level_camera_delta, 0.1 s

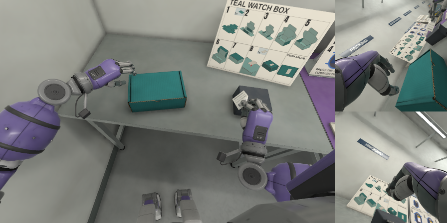R 260 390 254, 13 36 92, 17 -93 34, 0, tips 12 43 123, 20 47 124, 3 49 124, -12 47 122. L -148 380 365, 35 73 58, -71 61 -34, 39, tips 15 -19 125, 24 -73 125, 6 -73 125, -10 -40 66. Base. Head -6 60. Camera 1389, 0 87 50, 100 0 0

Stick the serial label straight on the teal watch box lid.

R472497511500502510500t513518493i499487494m501495498r500501500 L508501507495504507482t500490500i500508500m500508500r500500500 B500500500
